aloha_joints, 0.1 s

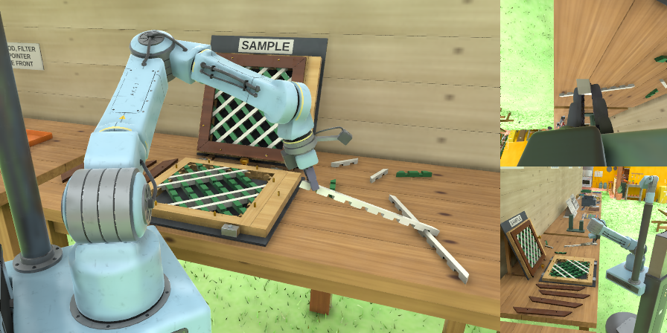R joints -65 63 -92 130 63 71 113, 489 25 162, 32 -12 -94, 36 93 0, 11. Torso joints 517. Base. Camera -24 -606 524, 45 81 -37, 87 -49 0
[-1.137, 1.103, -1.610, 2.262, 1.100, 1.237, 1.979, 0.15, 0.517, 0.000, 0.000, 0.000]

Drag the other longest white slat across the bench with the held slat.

[-1.132, 1.100, -1.611, 2.255, 1.094, 1.238, 1.982, 0.00, 0.517, 0.000, 0.000, 0.000]
